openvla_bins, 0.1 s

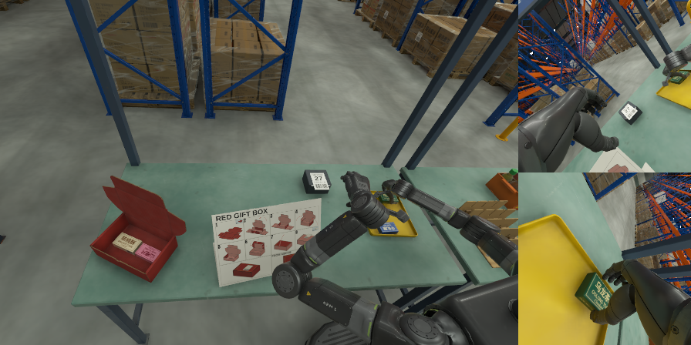R 681 122 1346, 33 63 71, -5 -74 67, 66, tips 15 6 125, 21 86 125, 4 88 125, -12 88 122, -27 90 109. L 315 71 873, -6 32 94, -27 91 -33, 65, tips 15 -7 125, 21 -87 126, 4 -87 125, -13 -87 122, -27 -89 109. Base. Camera 1014, 9 -70 -71

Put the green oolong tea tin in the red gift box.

128 128 128 128 128 128 165 128 128 128 128 129 128 128 128 128 128 128 128 128 128 128 128 128 128 128 128 128 174 128 128 128 128 128 128 128 128 128 128 128 128 128 128 128 128 128 128
